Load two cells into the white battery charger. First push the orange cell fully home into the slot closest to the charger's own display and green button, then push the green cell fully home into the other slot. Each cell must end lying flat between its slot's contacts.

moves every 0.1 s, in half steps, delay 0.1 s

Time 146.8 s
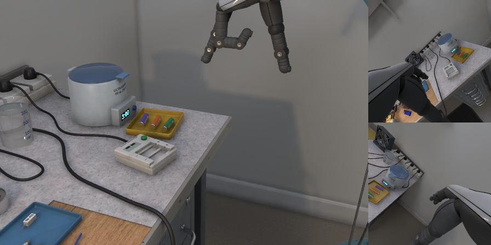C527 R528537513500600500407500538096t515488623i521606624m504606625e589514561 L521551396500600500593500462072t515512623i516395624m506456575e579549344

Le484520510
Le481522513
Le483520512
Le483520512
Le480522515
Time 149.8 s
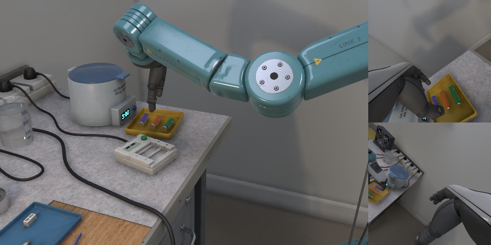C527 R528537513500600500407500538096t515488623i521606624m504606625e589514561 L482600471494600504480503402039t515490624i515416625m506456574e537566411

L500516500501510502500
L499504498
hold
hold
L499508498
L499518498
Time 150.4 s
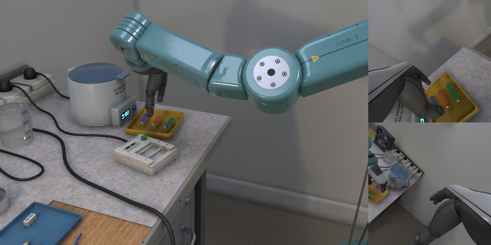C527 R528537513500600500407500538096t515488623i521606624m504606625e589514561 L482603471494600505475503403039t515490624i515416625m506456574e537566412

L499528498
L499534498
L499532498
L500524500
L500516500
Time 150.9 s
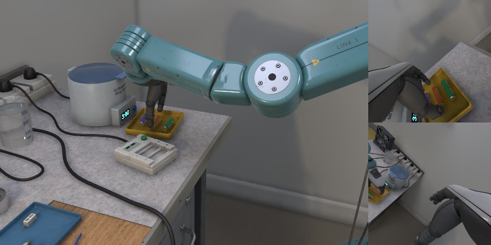C527 R528537513500600500407500538096t515488623i521606624m504606625e589514561 L482610470494600505475503403039t515490624i515416625m506456574e538568413

L500510500
hold
hold
hold
Lt500494500i500505500
hold
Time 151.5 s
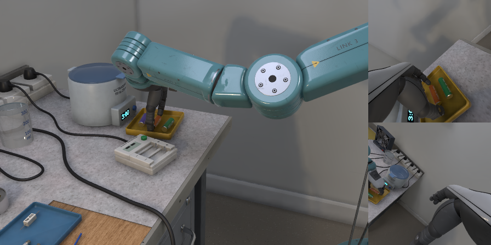C527 R528537513500600500407500538096t515488623i521606624m504606625e589514561 L482612470494600505475503403038t515490625i515417625m506456574e538569413

Li500505500
Lt500496500i500505500
Lt500497500i500505500
Lt500501500i500501500
Lt500497500i500503500
Lt501492499i501507499m500500497
Lt501489499i502510499
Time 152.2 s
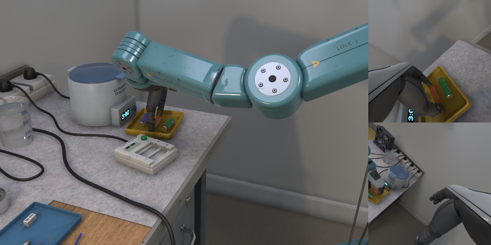C527 R528537513500600500407500538096t515488623i521606624m504606625e589514561 L482612470494600505475503403030t515484625i515423625m506456574e538569413

Li501509499m500500497
L500494500t500489498i501511498m500500497
L500482500m500500497
L500464494500502500500m500500497
L499448484500508500500i501511499m500500497
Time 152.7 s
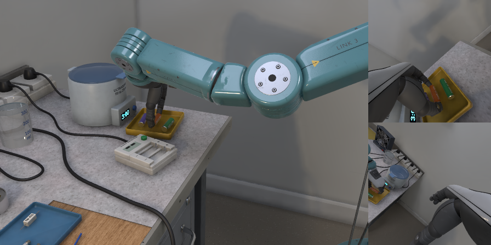C527 R528537513500600500407500538096t515488623i521606624m504606625e589514561 L482608470494600505475503403028t515483624i515424625m506456568e537568412

L498444463500516500500
L499450435499520498500t501489499m500500497
L499466411501520497500
L498484401502520499500m500500497
L498496401500520500500
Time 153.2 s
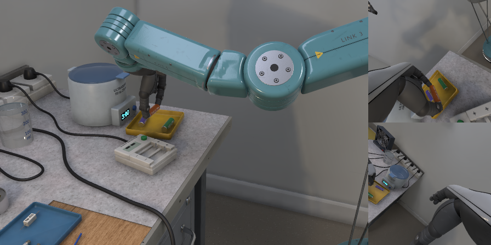C527 R528537513500600500407500538096t515488623i521606624m504606625e589514561 L482597452495600507459504409028t515483624i515424626m506456565e535561405

L500504407499520498500
L500510420499518498500m500499499
L499518435500518500500
L498522456500516500500
L499522479500512500500
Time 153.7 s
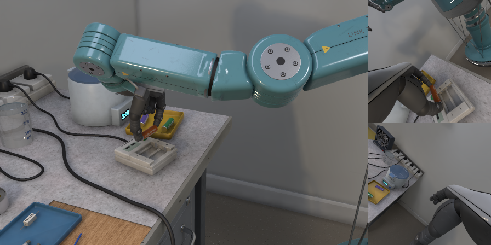C527 R528537513500600500407500538096t515488623i521606624m504606625e589514561 L481601433497600508445505417029t515483624i515424626m506455563e534556401

L501516496
hold
L500502500
hold
hold
L500506500501502497500
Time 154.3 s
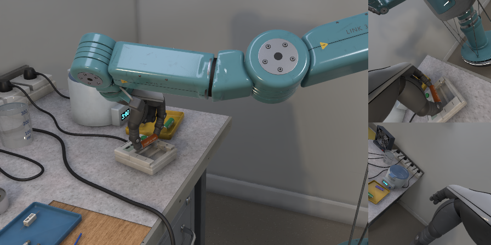C527 R528537513500600500407500538096t515488623i521606624m504606625e589514561 L481603432497600508443505418029t515483624i515424626m506455563e534556402

L498512501
L499514503502500499500
L500512500502500499500
L499510498
L498506501
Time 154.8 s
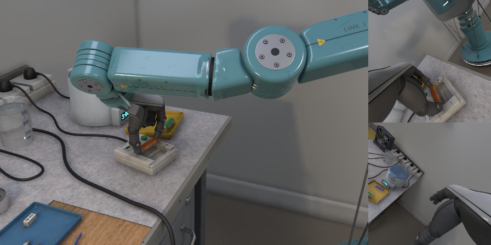C527 R528537513500600500407500538096t515488623i521606624m504606625e589514561 L481606432499600510442507419029t515483624i515424626m506455563e533554405

L499504503500500500500
L500504500
hold
hold
Lt501492499i501508499
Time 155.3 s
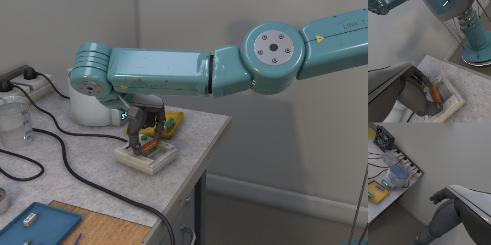C527 R528537513500600500407500538096t515488623i521606624m504606625e589514561 L481606432498600510442507419029t516483624i515424626m506455563e533554405

L500506500t500497500i500503500
Lt500501500i500499500
Lt500502500i500499500
Lt500503500i500499500
L500502500t500504500i500498500
L500494500t500507500i500495500m500500502
L503486501t499509500i500493500m500501506
L508478510499500503500t499505500i500495500m500502507
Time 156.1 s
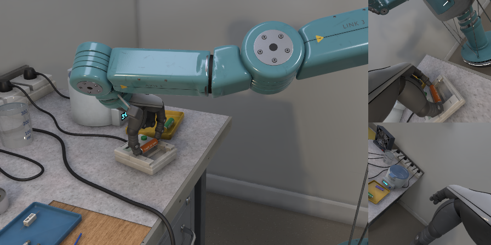C527 R528537513500600500407500538096t515488623i521606624m504606625e589514561 L481605432498600510442507419036t516488624i515419626m506455564e533554405

L513478519495500504500i500498500m500501507
L519486525493498504500t500499500m500500506
L521496529493498504500
L517506524
L510510516498500501500m500500501
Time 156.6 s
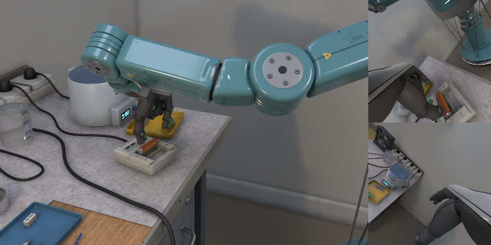C527 R528537513500600500407500538096t515488623i521606624m504606625e589514561 L485601438494600505443500418040t515491624i515415626m506457573e537562399

L504514507
L503516501
L502516499
L502518499
L502522499
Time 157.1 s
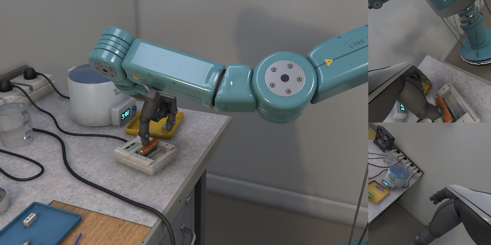C527 R528537513500600500407500538096t515488623i521606624m504606625e589514561 L486605439494600504443500418041t515492624i515415626m506457574e537564399

L502522499
L501522497
Lt501497501
L499508498t501496501
L498496501
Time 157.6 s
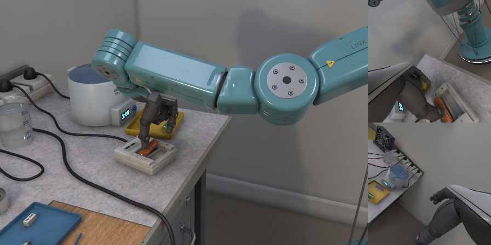C527 R528537513500600500407500538096t515488623i521606624m504606625e589514561 L486606439493600503443498418042t515492624i515415626m506457574e538564399

L503488509e499494496
L511484520t501497500
L516492522t500500499
L515504520
L511514513t500502500
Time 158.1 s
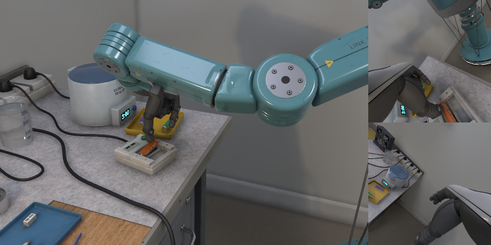C527 R528537513500600500407500538096t515488623i521606624m504606625e589514561 L488604442494600504443500418038t515489624i515415626m506457574e538565398

L506520506
L503528501
L502532499
L501534497t500497500
L501528496
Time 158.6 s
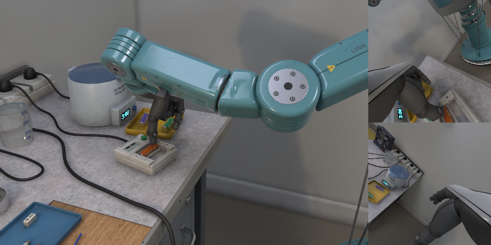C527 R528537513500600500407500538096t515488623i521606624m504606625e589514561 L489606444493600504443499418042t515493624i515415626m506457574e539567398

hold
Lt501496501
hold
hold
L501506497504498494500
L501484502504496494500t501496501
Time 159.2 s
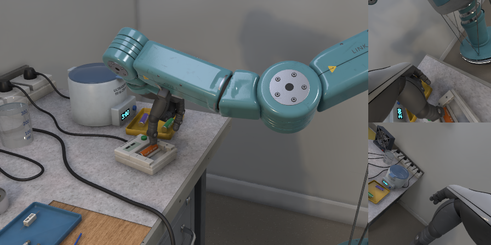C527 R529537513500600500407500538096t515488623i521606624m504606625e589514561 L489606444492600502443497418041t514492624i515415626m506457574e539567397

L499456522505490496500t502496500
L500436544506482498500t501499500
L502454573503480497500t500502500
L498482592503480497500
L498508585504480499500
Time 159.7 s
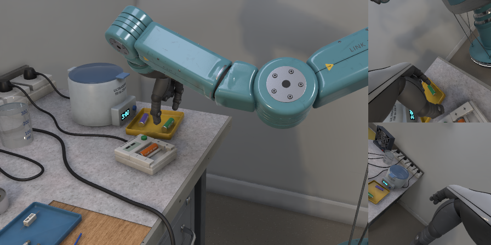C527 R528537513500600500407500538096t515488623i521606624m504606625e589514561 L490596455494600504454501411038t515489625i515415626m506457574e537566403

L501522563504480499500
L502528535502484499500t500501499
L499528515503490501500
L499518504
L500508500500498500500
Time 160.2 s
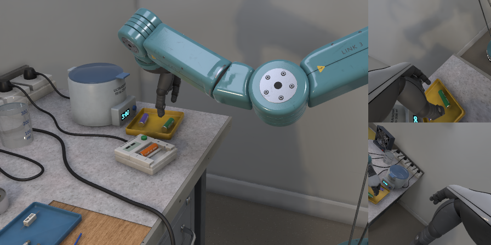C527 R528537513500600500407500538096t515488623i521606624m504606625e589514561 L490602467495600505466503406040t515491624i515415626m506457574e539570406

hold
hold
L500508500
L500518500
L500530500
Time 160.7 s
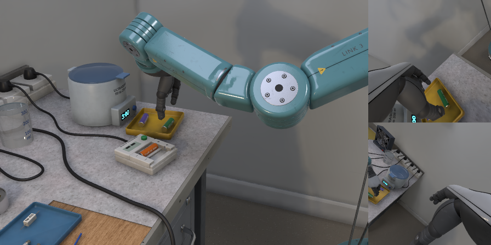C527 R528537513500600500407500538096t515488623i521606624m504606625e589514561 L490603467495600505467503406040t515491624i515415626m506457574e539571407

L500534500
L500532500
L500526500
L500518500
L500510500
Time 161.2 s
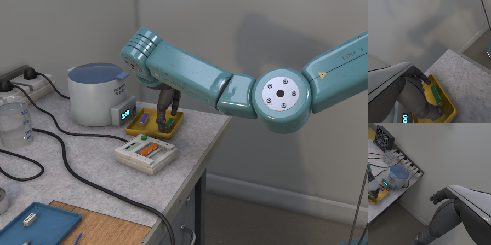C527 R528537513500600500407500538096t515488623i521606624m504606625e589514561 L490611467495600505467503406040t515491624i515415626m506457574e540573407

hold
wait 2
Lt500495500i500503499
hold
Lt500495501i500504500
Lt500496500i500505500
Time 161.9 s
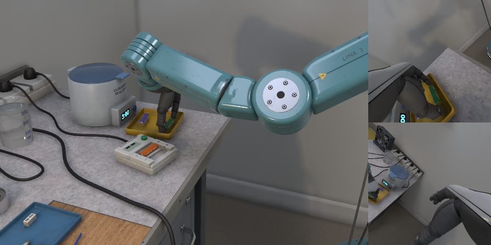C527 R528537513500600500407500538096t515488623i521606624m504606625e589514561 L490612467495600505467503406035t515487624i515418625m506457574e540573407

Lt500497500i500505500
Lt500497500i500505500
Lt500501500i500501500
Lt500497500i500504500
Lt501493499i501507499m500500497
Lt501489499i501510499
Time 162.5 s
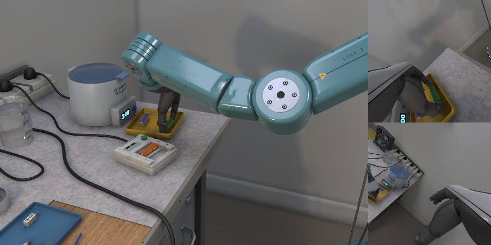C527 R528537513500600500407500538096t515488623i521606624m504606625e589514561 L490612467495600505467503406030t515484624i515423625m506457573e540573407

L500494500m500500497
L499482498t500489499i501511499m500500497
L498464494500502500500m500500497
L499448484500508500500m500500497
L498444463500512500500m500500497
